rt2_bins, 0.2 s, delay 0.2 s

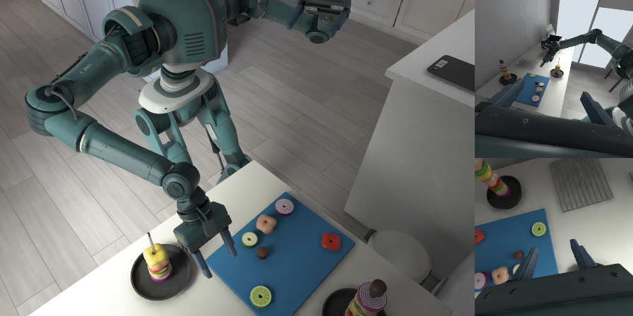R 562 -432 146, 50 -6 -86, -9 -100 1, 63. L 403 98 436, 11 -93 -36, -99 -7 -12, 110. Base. Camera 829 -681 853, -45 52 -72, 75 66 0

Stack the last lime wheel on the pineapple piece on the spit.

0 149 141 111 128 128 131 110 128 128 128 128 128 128 0 128 128 128
